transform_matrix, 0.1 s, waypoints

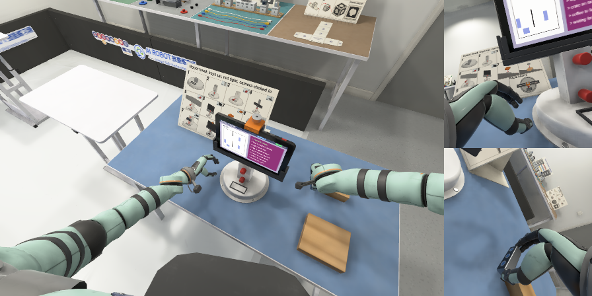R 502 -267 62, -1 -21 -98, 100 -6 0, 49, tips 13 10 105, 17 71 105, 3 72 105. L 514 110 43, 31 -63 -71, -91 1 -41, 32, tips 13 -17 104, 17 -62 105, 3 -61 105. Base. Camera 87 12 732, 61 10 -79, 16 -99 -1
right matrix: 0.060 0.998 -0.012 0.502 0.976 -0.062 -0.209 -0.267 -0.209 0.001 -0.978 0.062; gripper: 0.049; thumb: 0.013 0.010 0.105; index: 0.017 0.071 0.105; middle: 0.003 0.072 0.105
left matrix: -0.270 -0.912 0.308 0.514 -0.773 0.015 -0.635 0.110 0.574 -0.409 -0.709 0.043; gripper: 0.032; thumb: 0.013 -0.017 0.104; index: 0.017 -0.062 0.105; middle: 0.003 -0.061 0.105
base: 0.000 0.000 0.000

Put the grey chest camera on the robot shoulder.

right matrix: 0.064 0.998 -0.021 0.479 0.975 -0.067 -0.210 -0.250 -0.211 -0.007 -0.977 0.082; gripper: 0.035; thumb: 0.016 0.046 0.094; index: 0.017 0.047 0.101; middle: 0.003 0.057 0.102
left matrix: -0.269 -0.915 0.300 0.513 -0.769 0.016 -0.639 0.110 0.580 -0.402 -0.708 0.043; gripper: 0.033; thumb: 0.012 -0.017 0.104
base: 0.000 0.000 0.001
